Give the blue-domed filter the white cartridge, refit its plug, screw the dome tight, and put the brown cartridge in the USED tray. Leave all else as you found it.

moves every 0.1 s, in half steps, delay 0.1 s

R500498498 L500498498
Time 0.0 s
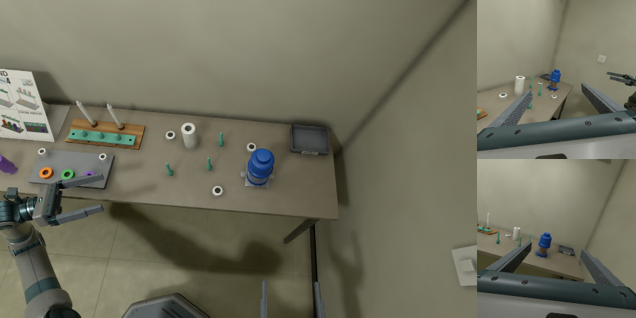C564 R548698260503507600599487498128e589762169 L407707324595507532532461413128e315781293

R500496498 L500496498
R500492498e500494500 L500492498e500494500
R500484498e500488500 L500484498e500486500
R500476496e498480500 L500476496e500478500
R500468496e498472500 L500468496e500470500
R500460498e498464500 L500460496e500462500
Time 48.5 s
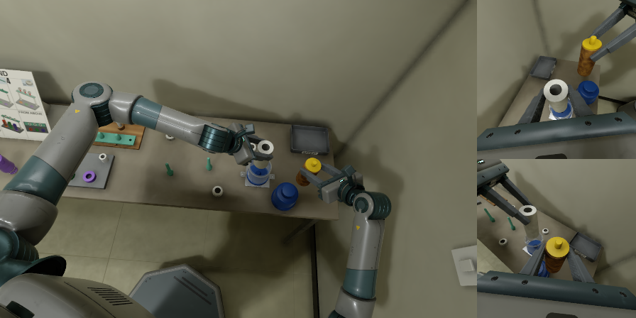C564 R575707350466564569590500544054e581699228 L539710366567570525534501406055e410656369

L500500498
hold
hold
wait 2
R496498498 L496496498
L494496501
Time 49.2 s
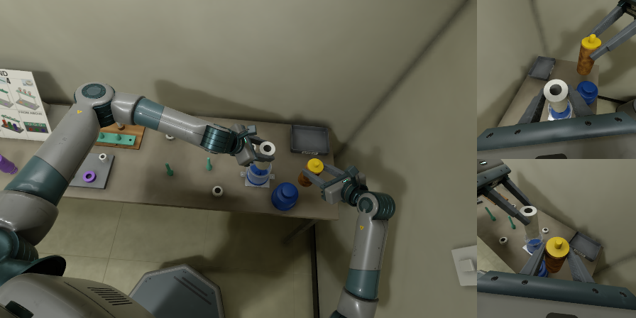C564 R576707350466564568589500545054e582698227 L540711366567570524534500406055e412656369

hold
R496496498
L496498498
hold
R498498498502498500500
L496510498
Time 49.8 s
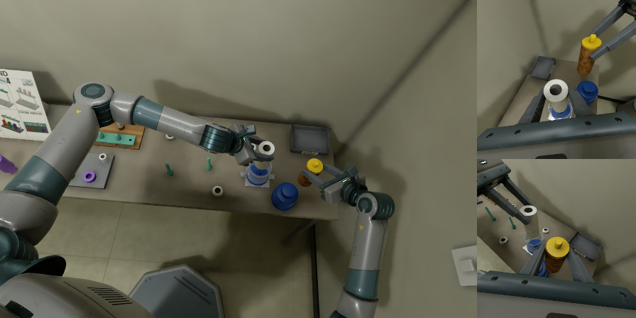C564 R575707350466564568589500545054e582698227 L539711366567570524534500406055e411656369

L496534498
L494562499500500498500
L496586498e499554488
L496590498
L496584498
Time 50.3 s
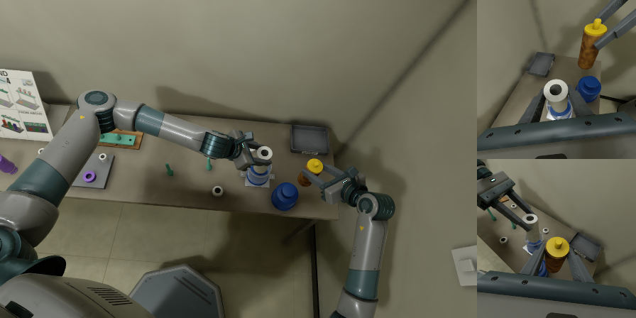C564 R575707350465564568589500546054e581698227 L539722366568569524534500406055e410663367

L496570496
L498554498
R496496498 L498540498
L498534498
L498524498
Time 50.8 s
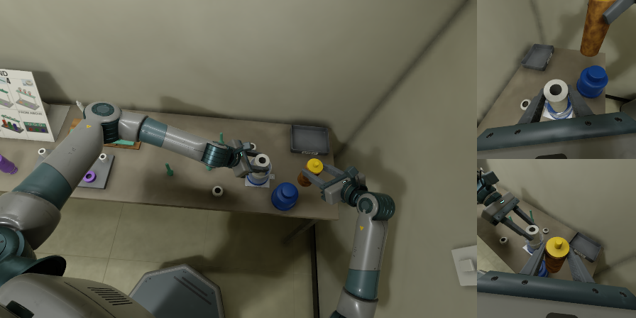C564 R575707350465564568589500546054e582698227 L539736366568569524534500406055e411672364

L498514498
hold
hold
hold
L498502498500500500519
Le506494501
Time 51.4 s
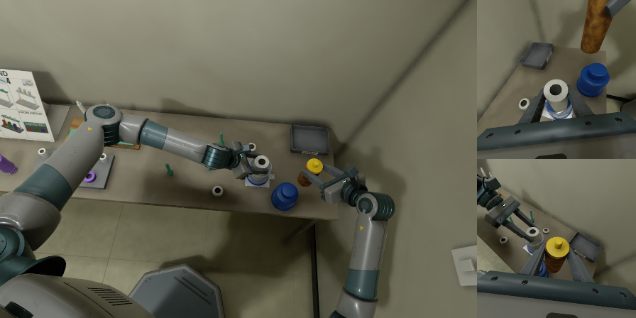C564 R575707350465564569589500546054e581698227 L539738366568569524534500406055e411675364

hold
L498496498500500500500
hold
hold
hold
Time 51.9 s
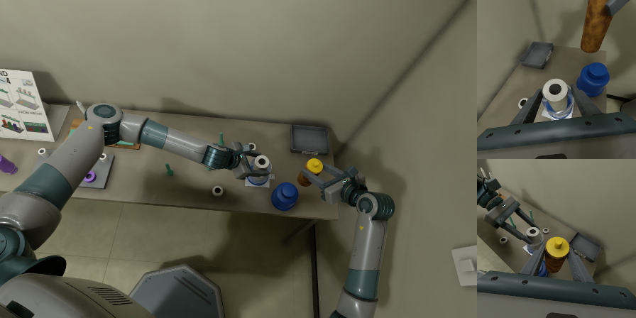C564 R575707350465564569589500546054e581698227 L539738366568569524534500406074e411674364

L496476498
L492450497500502502500
L490416497500504502500
L488396495498506504500e494424523
L485380493498506504500e492410525
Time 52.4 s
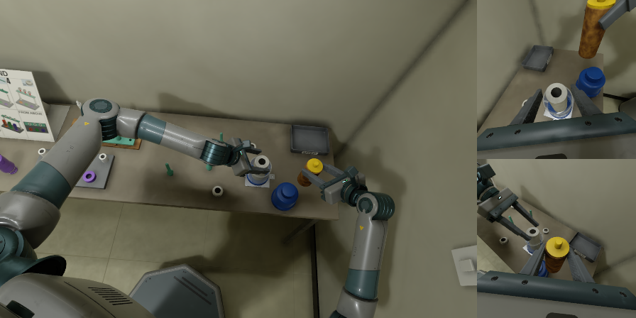C564 R575707350465564568589500546054e581698227 L538729366568570523532500405074e410670366

L485374491498506504500e494404523
L491372487498508504500e498404518
L503374486498508504500e511412511
L528384477498508504500e535416505
L555402467498508504500
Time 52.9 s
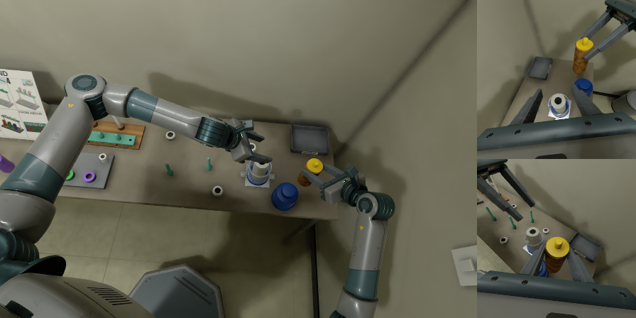C564 R575707350465564568589500546054e581698227 L537703364566572519527500404074e409650370

L583428459498510504500
L602450455498508504500
L610470452498508504500
L608480452500506504500e619480463
L597484457500506502500
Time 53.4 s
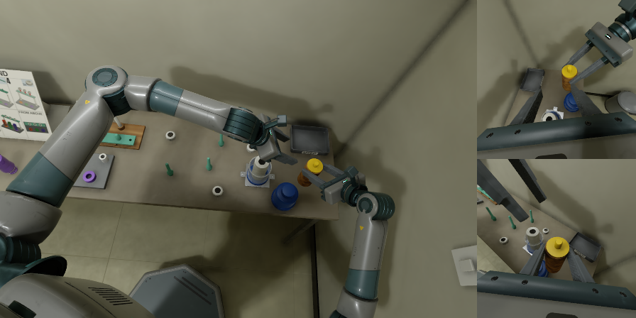C564 R575707350465564568589500546054e582699228 L557690355565575514521499402074e427639367

L583484465500504502500
L564490472500504502500
L546492480
L525494488
hold
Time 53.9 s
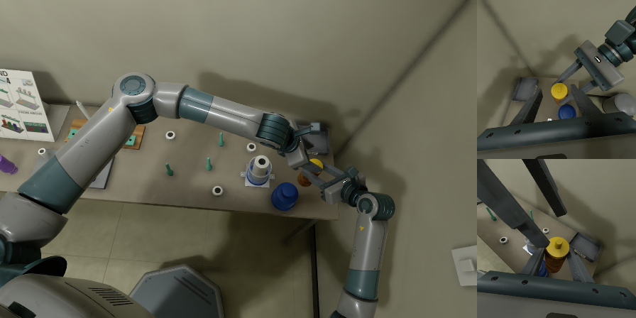C564 R575707350465564569589500546054e582698227 L573688349564576512518500402074e446636360

hold
hold
L496498498
hold
L504506498500500500461
L516520499
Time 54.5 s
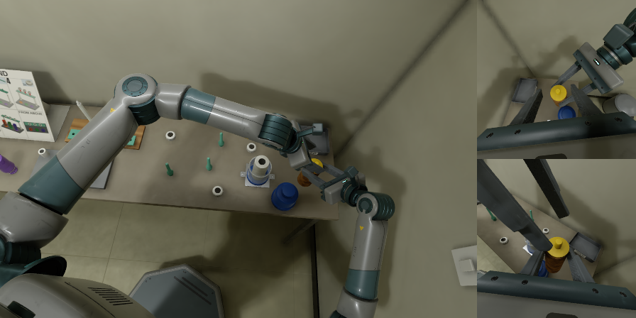C564 R575707350465564569589500546054e582698227 L574688348564576512518500402074e447636359

L522532500500500498500
L522536500
L516534499
L506530499
L500524500
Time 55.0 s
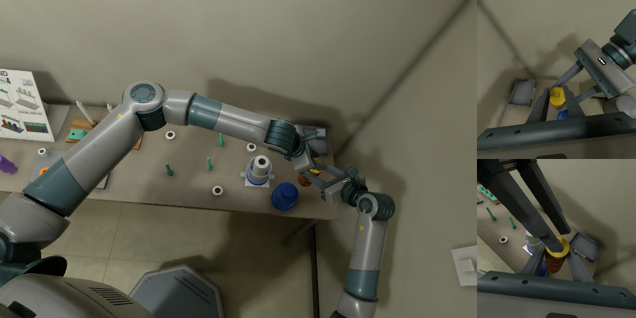C564 R576707350465564568589500546054e582698227 L578694348564576512518500402035e451640357

hold
hold
hold
L496498498500502500465
hold
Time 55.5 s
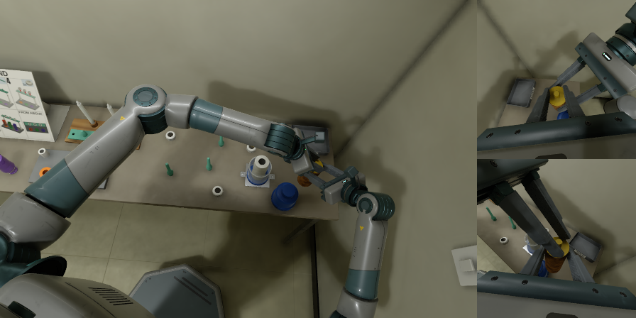C564 R575707350465564569589500546054e582698227 L579697348564576512518500402035e451643356

hold
hold
L496492498
L492474501
L484458505500498500500
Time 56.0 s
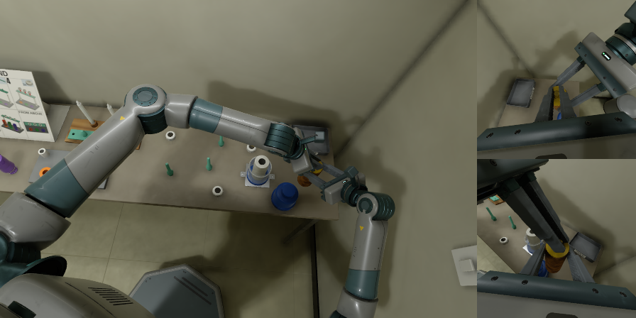C564 R575707350465564568589500546054e582698227 L579697348564576511517500401014e451643356

L453472518500494500500
L421504533500490500500
L395536543500488500500e411518542
L388550548498488500500
L386554548498488500500
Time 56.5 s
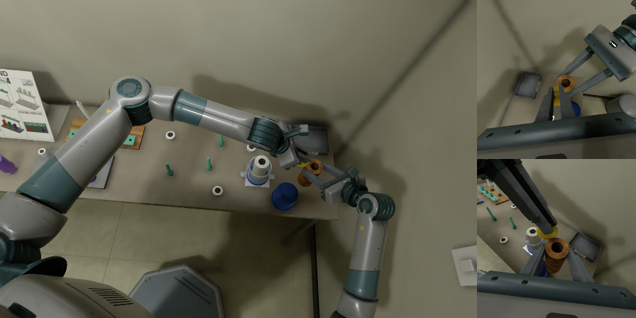C564 R575707350465564569589500546054e582698227 L565697354564576515523500403014e441641362

L388558548500486502500
L395566543500486502500
L409572538500488502500e423544515
L430578528500492500500e442546507
L453576518500496500500e464542501
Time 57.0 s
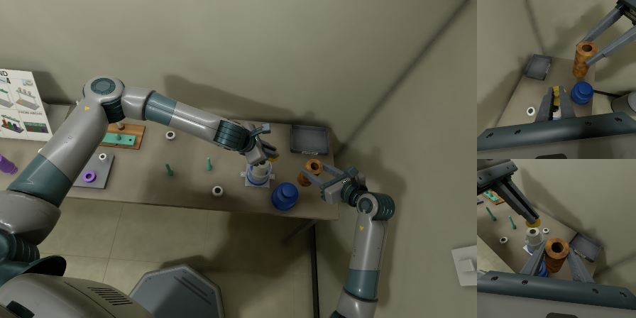C564 R575707350465564569589500546054e582698227 L544711364562576521532500405014e421650368

L475566508
L488552503
L494528501
L496512498
L498500498
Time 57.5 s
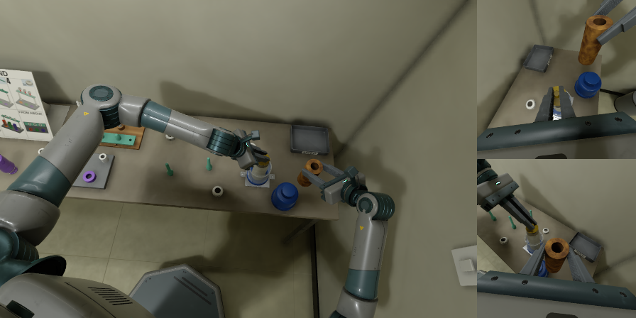C564 R575707350465564568589500546054e581698227 L539723366561576521533500406014e415657368

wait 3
L498502498
L498506500500498500500
L498512500
L498512498
L498512498
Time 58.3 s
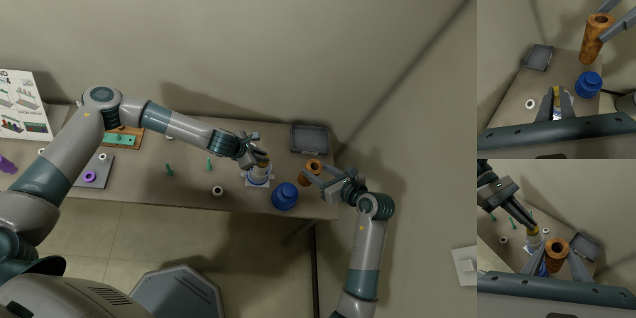C564 R575707350465564568589500546054e581698227 L539724366561576522534500406014e416658368

L498512498
L498512498
L498512498
L498512498
L498512498
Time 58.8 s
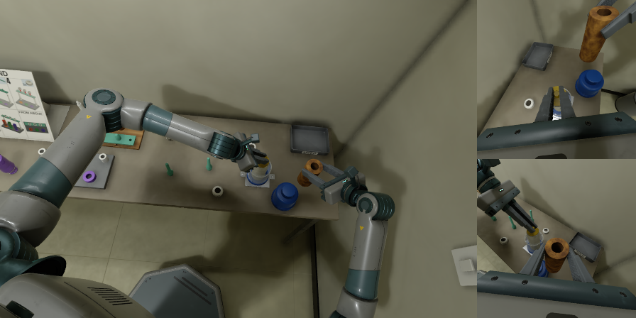C564 R575707350465564568589500546054e581698227 L539727366561576522534500406014e416661367

L498514498
L496518498
L496524498
L496528498500500500500
L496534498
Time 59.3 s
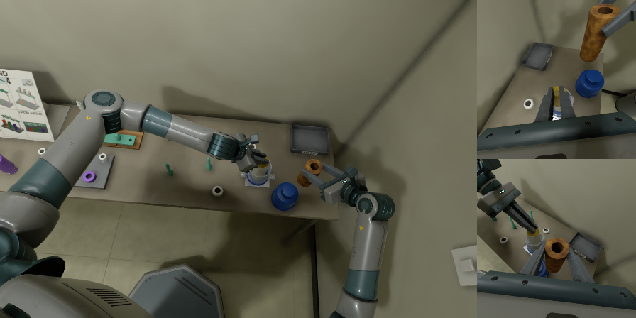C564 R575707349465564569589500546054e581698227 L539728366562575522534500406014e415662367

L496538498
L496544498
L498500500498500502500
L498500500498500504500
hold
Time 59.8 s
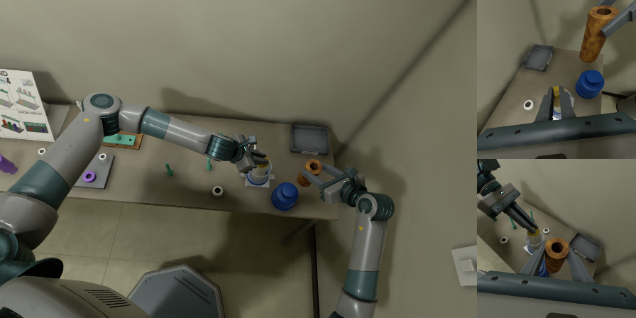C564 R575707349465564569589500546054e581698228 L540728366564574523534500406014e414663367

hold
hold
hold
R511486491 L494502497498498504540
R531478485 L496498498496496504540
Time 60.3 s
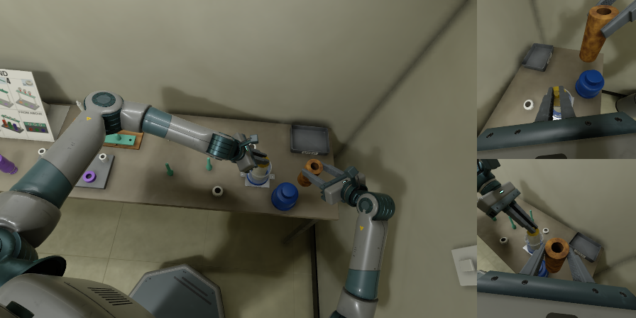C564 R575707350465564569589500546054e582698227 L540728366563575522533500406014e415663367

R558478475 L496484498484482503540
R571492468 L498470496470466505522
R567524468 L499454492452442506500e536480497
R556556473 L503450486441424509500e556474493
R538574481 L512462475435410512500
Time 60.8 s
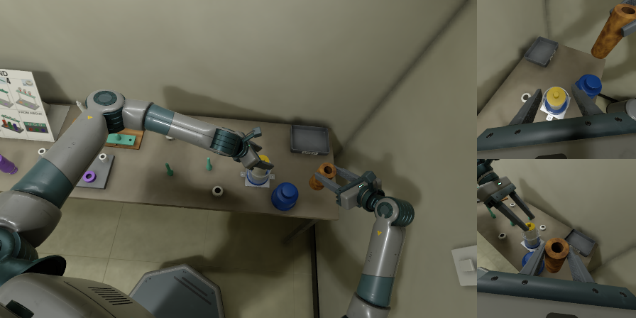C564 R587706345465564568589500546054e585695224 L539724366556580521550487414076e418661367

R527572486 L523480464435402514500
R517558490498502498500 L536504453439398517500
R509544493 L543518444445394519500
R504526496 L551528437452392520500
L553528435458388522500
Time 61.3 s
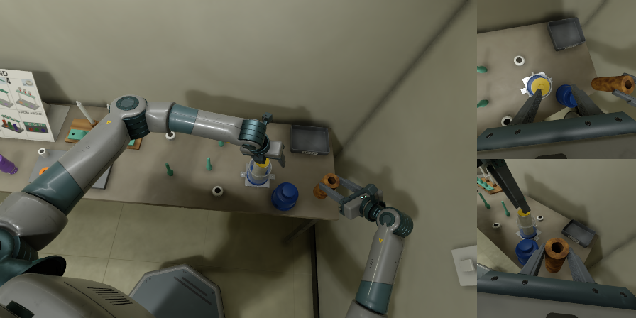C564 R593720342465564568589500545054e583698220 L545721359534593512593468481076e437660361

L553524435464388523500
L549518438470390525500
L543512444478400524500
L536506453484412523500
L525500464490430519500
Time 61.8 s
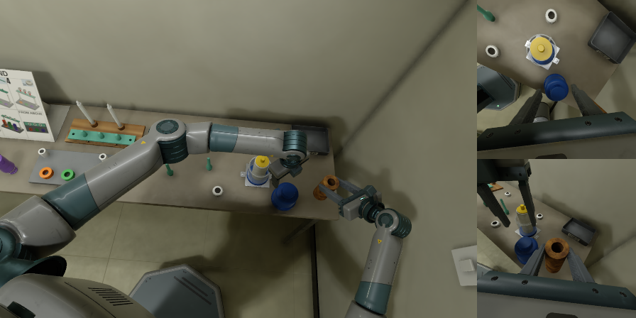C564 R594722342466565568589500545054e583699220 L557727345510599503578490562076e465662343

L518496472495446514500
L507496483499468508500
L501496492
hold
hold
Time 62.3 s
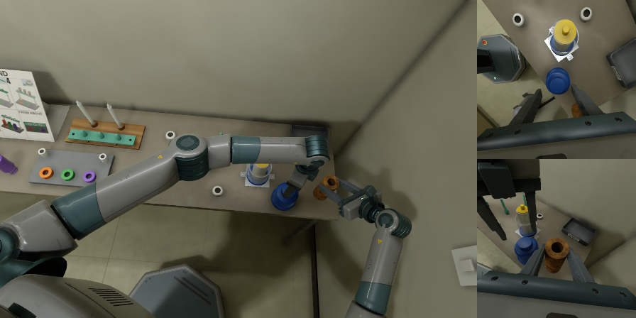C564 R594722342466565568589500545054e583699220 L562727340498600500550501587076e477659332

hold
L500522500500500498500
L502548502500500496500
L502568502
L500570502
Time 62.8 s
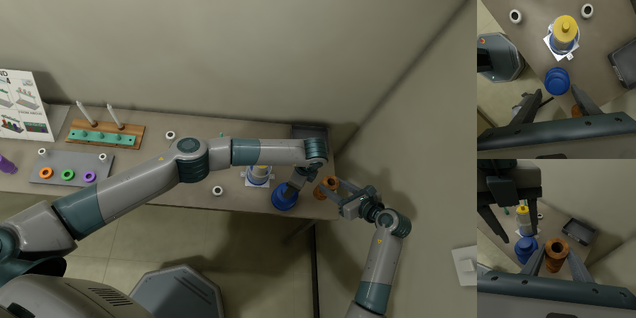C564 R594722342466565568589500545054e583699220 L562732340499600500549501587076e477660331

L498560500
L498548498
L498528498
L496512498
hold
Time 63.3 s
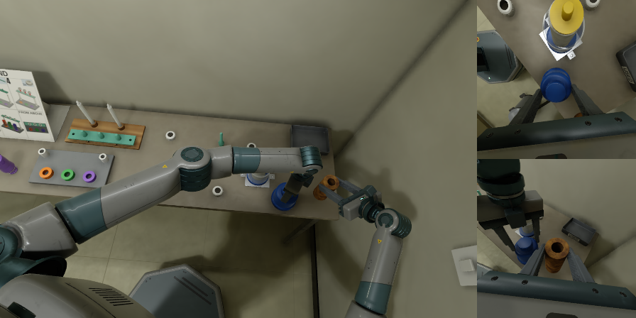C564 R594722342466565568589500545054e583699220 L563743340500600499550501587076e478666327

hold
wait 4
L494496499
hold
L494496499
hold
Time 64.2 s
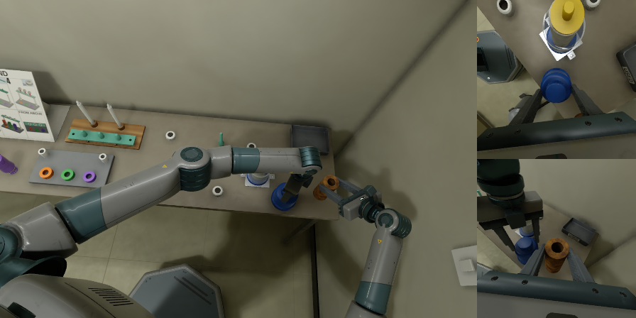C564 R594722342466565568589500545054e583699220 L563743340500600500550500587076e478667327

hold
L496496498500500500460
L496496498500500500460
L496496498500500498460
L496498498500500498490
L496486498500500500490
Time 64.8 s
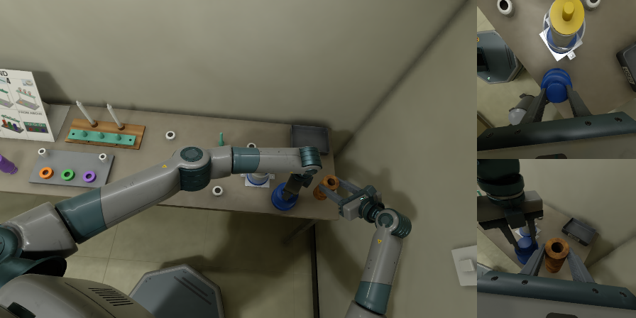C564 R594722342466565568589500545054e583699220 L563743340500600500550500587050e478667327

L496464498500498500490
L496432498
R498496498 L494404499500496500500
L494384499500496500500
L494374499500494500500
